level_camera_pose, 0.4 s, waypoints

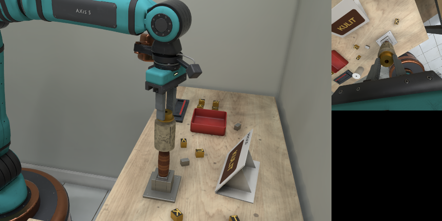R 12 368 702, 0 100 0, -55 0 -83, 33. Camera 614, 2 46 89, 100 -3 0
R503592426500600500445500417033

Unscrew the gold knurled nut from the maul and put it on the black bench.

R503586426500600500446500416001
